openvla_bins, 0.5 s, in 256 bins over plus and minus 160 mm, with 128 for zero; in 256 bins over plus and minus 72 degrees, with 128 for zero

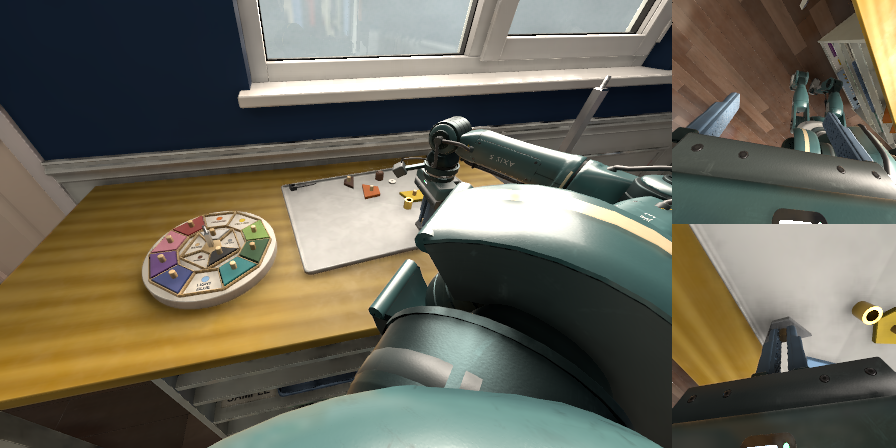R 219 -11 632, -1 77 64, -14 -64 76, 9. L -386 132 -122, 0 77 64, 61 -51 60, 110. Base. Head -52 40. Camera 446, 0 -77 -64

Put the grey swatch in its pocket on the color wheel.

48 107 99 128 122 123 1 128 128 128 128 128 128 255 128 128 128 128 128
